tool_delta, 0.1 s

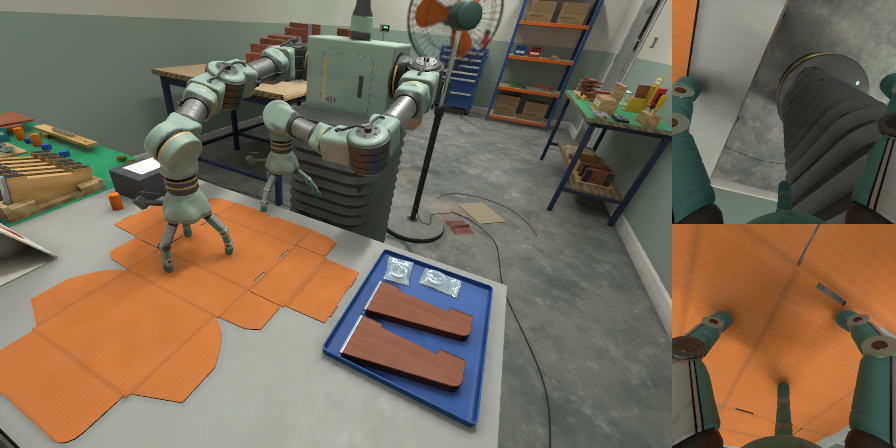R -282 460 568, 0 100 0, 45 0 89, 127, tips 0 -71 147, 62 35 147, -62 35 147. L -125 471 858, 1 100 3, -55 -2 84, 142, tips 0 104 131, 83 -48 138, -91 -52 132. Base. Camera 476, 4 55 84, 100 -8 0

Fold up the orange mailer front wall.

R500501524501500500485t500505501i496497501m502494502 L511494502503506500500t500499500i518491485m500500500 B500500500
